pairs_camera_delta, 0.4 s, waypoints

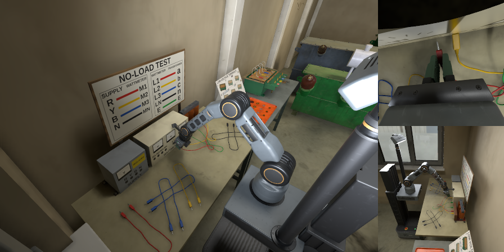R -60 124 1146, -32 58 75, 61 -48 63, 11. Base. Camera 872, 2 -78 -62

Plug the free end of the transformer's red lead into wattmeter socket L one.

position x=-6 y=-5 z=+6 grip=-11 | base forward=+0 left=+0 turn_left=+0.0
